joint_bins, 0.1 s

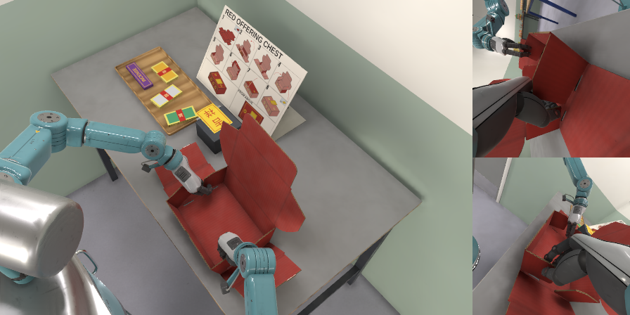R joints 53 33 -58 102 71 -66 -27, 449 -61 74, 0 1 -100, 17 99 1, 0, tips 18 41 123, 27 52 124, 5 54 124. L joints 58 51 -74 93 91 -32 -83, 539 184 38, 56 -6 -83, 11 99 0, 0, tips 17 -41 123, 20 -53 124, 6 -53 123. Torso joints 294. Base. Camera 207 -404 1173, 35 45 -83, 78 -62 -1

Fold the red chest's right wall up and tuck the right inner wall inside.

128 126 128 124 128 129 125 0 128 128 128 128 128 128 128 128 128 128 128 128 128 128 128 128 0 128 128 128 128 128 128 128 128 128 128 128 128 128
